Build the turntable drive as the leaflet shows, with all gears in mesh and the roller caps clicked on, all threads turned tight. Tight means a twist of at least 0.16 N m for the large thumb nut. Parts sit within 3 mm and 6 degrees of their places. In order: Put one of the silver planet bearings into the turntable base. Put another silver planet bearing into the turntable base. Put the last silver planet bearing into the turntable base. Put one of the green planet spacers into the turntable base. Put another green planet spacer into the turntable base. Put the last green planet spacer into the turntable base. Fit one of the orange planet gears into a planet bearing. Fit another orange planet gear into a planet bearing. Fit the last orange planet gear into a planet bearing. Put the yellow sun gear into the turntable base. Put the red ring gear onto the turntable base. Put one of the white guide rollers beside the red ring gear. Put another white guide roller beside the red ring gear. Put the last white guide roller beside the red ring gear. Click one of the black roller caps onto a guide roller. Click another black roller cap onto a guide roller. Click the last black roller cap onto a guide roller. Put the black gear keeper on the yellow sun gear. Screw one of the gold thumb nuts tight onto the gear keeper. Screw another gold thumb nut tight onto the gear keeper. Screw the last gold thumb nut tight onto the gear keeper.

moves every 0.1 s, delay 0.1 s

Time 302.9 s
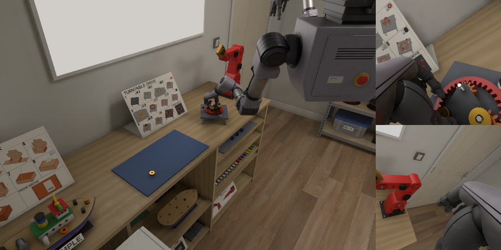C533 R622562622500600500500500600096t515488623i526605624m505606625r484606622l460602603e653576555 L537698607501600501584500446024t520483625i522432625m505457574r489460566l473463559e571645513

L515500477t496488499
L525501491t499496500
L519500508t501500500
L516499519
L520499523t501502500i500502499
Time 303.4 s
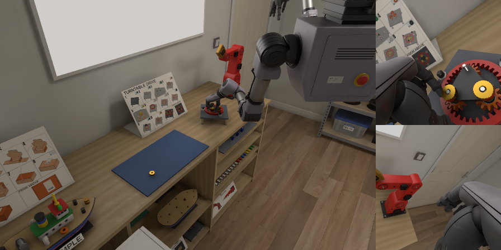C533 R621562621500600500500500600096t515488623i526605624m505606625r484606622l460602603e653576555 L540699600499600499584501446016t514474624i523430626m505457574r489460566l473463559e574648506

L508499529i499506499
L485501522i499509498
L474499508i500502500
L482499492i500499500
L484501482
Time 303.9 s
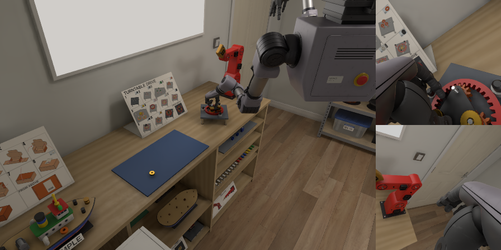C533 R622562622500600500500500600096t515488623i526605624m505606625r484606622l460602603e653576555 L539698610500600500584500446018t516478625i522433625m505457574r489460566l473463559e573644516

L482501481t495497499
L490501481t493495499
L502502483t487491499
L511501497t491489498
L514500508t497498500
